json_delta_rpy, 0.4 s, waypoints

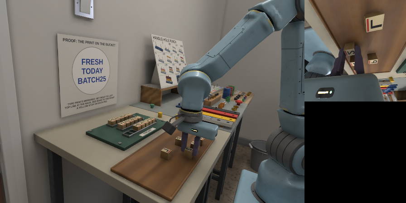R 332 182 30, 0 0 -100, 100 1 0, 23. Camera 170 663 291, 50 -83 -25, -84 -53 8

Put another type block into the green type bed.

{"arm": {"position": {"x": 7.0, "y": 0.0, "z": 28.6}, "grip": 0.29}}
